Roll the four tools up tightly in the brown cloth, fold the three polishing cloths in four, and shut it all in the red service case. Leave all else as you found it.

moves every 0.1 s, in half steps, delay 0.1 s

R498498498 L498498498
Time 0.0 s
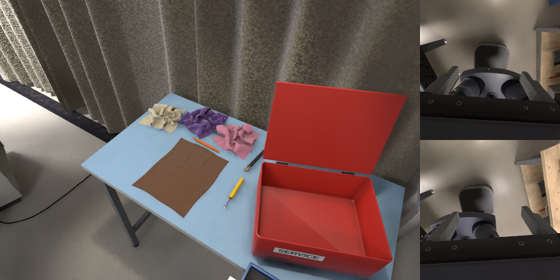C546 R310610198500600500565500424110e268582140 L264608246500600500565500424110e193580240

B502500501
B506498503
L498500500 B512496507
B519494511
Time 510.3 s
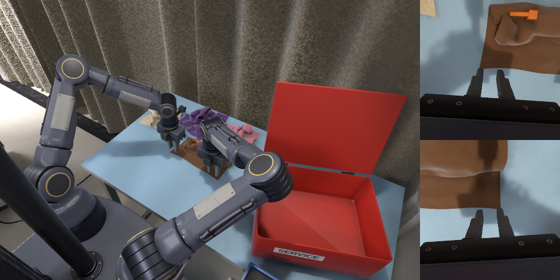C546 R506710410501600500584499445023e536625342 L464710441500600500583500444023e396612432

L498500498500498500500
hold
hold
R498502500 L498502498
R498506500 L498506498
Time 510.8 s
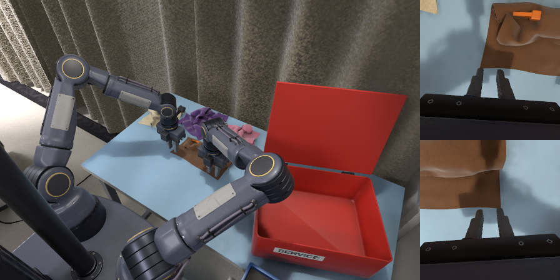C546 R506710410500600500583500444023e536625342 L464710441500600500583500445023e396612432

R500512500 L498512498
R500516500 L500518500
R500520500 L500520500
R500520500 L500518500
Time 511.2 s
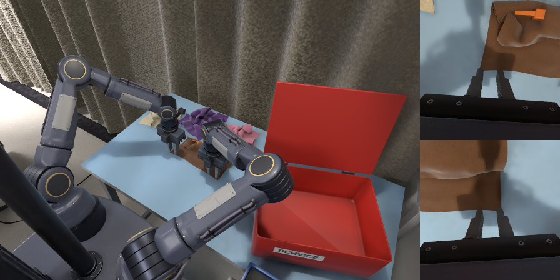C546 R506713410500600500583500444023e537627343 L464713441500600500583500445023e397614433

R500514500 L498514498
R500508500 L498510498
hold
hold
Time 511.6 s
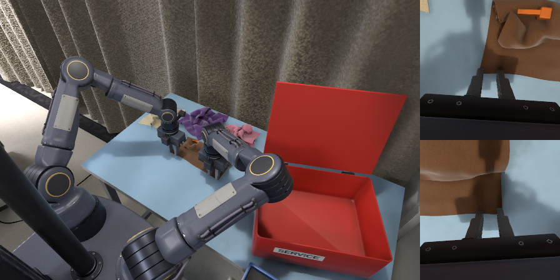C546 R506716410500600500583500444023e537628344 L464716441500600500583500445023e398615433

hold
R500500498
R500502498 L500502498
R498504498
R498504498 L500504498
hold
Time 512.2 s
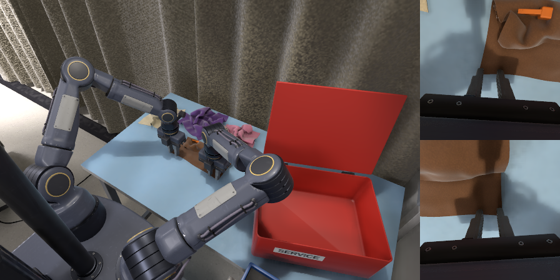C546 R506717410500600500583500444023e537629344 L464716441500600500583500445023e398615433

R500502498500500500497 L498504498
R500502498500500500509 L498504498
R500504498 L498506498
R498504498500500500505 L500506498500502502496
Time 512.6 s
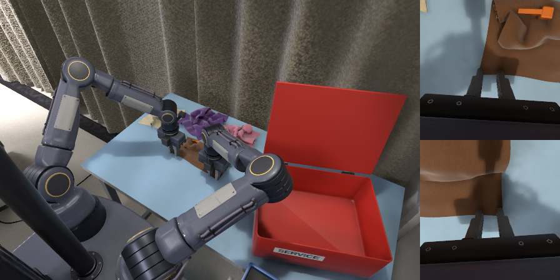C546 R506717410500600500583500444021e537629344 L464717441500600500583500445023e398615434

R498504500 L500504498
R496504501500500500504 L502504498500500500493
R496502501 L501504496
R496502501 L499504496500500500496
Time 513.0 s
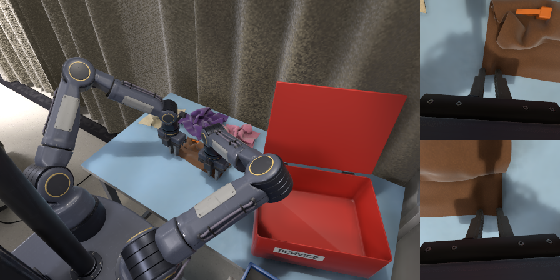C546 R506717410500600501583500444017e537629345 L464717441500600501583500444016e399616433

R496502501498500500506 L499502496
R496502501500500500492 L501502496500500500497
R496502499500500500497
R496502499500500500497 L501504496500500500497
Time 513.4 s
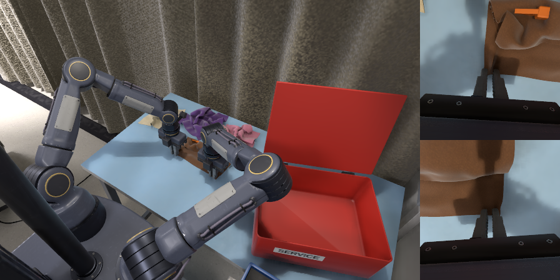C546 R505717411500600500583500444007e537629345 L465717440500600501583500444009e399615433

R494502501 L501502496
R496502501500500500497 L501502496498500500504
R496502501
R496502501500500500497 L501504496500500500497
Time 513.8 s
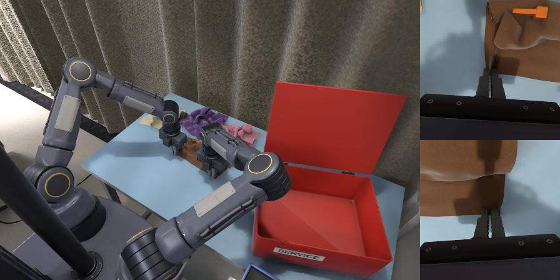C546 R505717411500600500583500445000e536629346 L465717440500600500583500444003e399616433

R496502501 L503502495
hold
hold
L499504496
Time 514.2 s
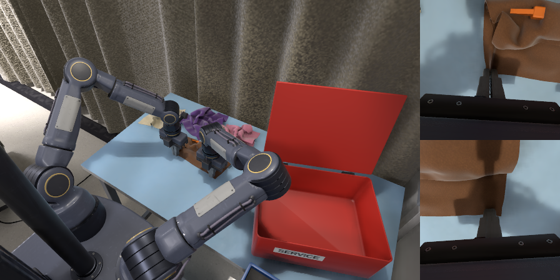C546 R504717411500600500583500445000e536629346 L466717440500600501583500444002e400616433

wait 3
R498498498
R498494498500500500514
R498492500
R498488502500500502526
R499490504
